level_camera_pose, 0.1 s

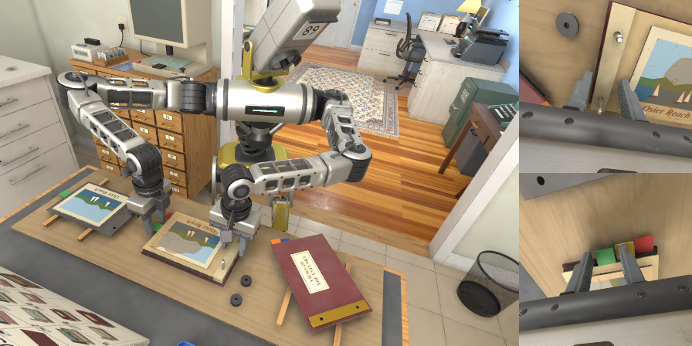R -225 589 537, 0 100 0, 36 1 93, 38. L -13 583 472, 0 100 0, -93 0 36, 38. Base. Camera 626, 5 59 80, 100 -9 0
R444647384500600500536501593038 L497646368500600500407500536038 B500500500

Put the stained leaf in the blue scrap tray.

R444647384500600499536501593000 L497646368501600500406500535000
